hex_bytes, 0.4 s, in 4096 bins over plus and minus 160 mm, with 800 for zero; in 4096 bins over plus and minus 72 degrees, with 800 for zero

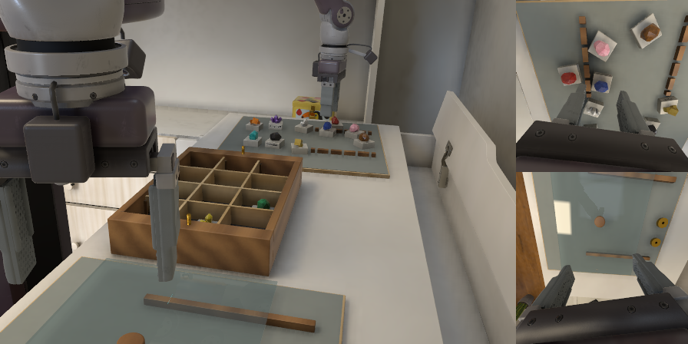R -115 189 300, 0 100 0, 100 0 6, 94. L 183 284 1157, 0 100 -1, -36 -1 -93, 51. Base. Camera 361, 1 37 93, 100 -2 0

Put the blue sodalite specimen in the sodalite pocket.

7FC7FE8028008008000008098008288037FE7FC75D800800800
